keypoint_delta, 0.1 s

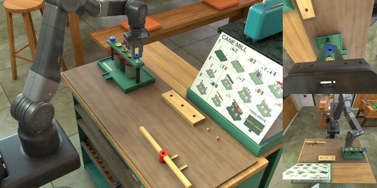R -16 812 1287, 0 100 -1, -88 -1 -47, 27. Base. Camera 1019, 0 63 78, 100 -1 0

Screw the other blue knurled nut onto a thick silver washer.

R504507520476500491525500513 B500500500
